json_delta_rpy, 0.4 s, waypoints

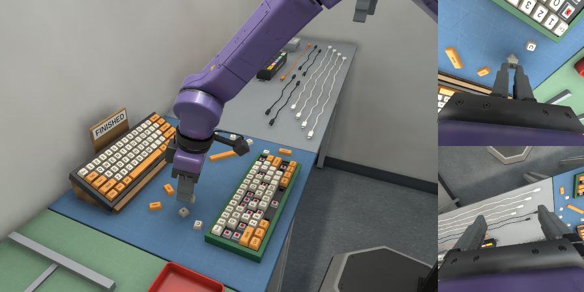R 353 -58 1146, 0 0 -100, 0 100 0, 94. L 515 510 880, 17 8 -98, -42 91 0, 14. Camera 195 877 1320, 45 -69 -56, -84 -54 0

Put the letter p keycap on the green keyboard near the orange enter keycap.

{"right": {"position": {"x": 0.1, "y": -0.3, "z": 0.0}, "rotation": {"roll": 0.0, "pitch": 0.0, "yaw": -0.1}}, "left": {"position": {"x": -34.6, "y": -68.5, "z": -0.3}, "rotation": {"roll": -0.3, "pitch": 0.1, "yaw": 29.8}, "grip": 0.12}}
